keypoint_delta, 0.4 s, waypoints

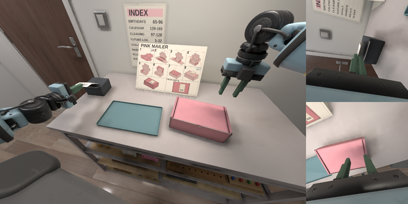R 299 243 326, 0 100 -1, 94 -1 -34, 40. L -386 301 457, 17 13 98, -4 99 -13, 0. Base. Camera 426, 0 67 74, 100 0 0

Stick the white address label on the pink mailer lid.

R500500500 L601474472501504499501495500 B500500500
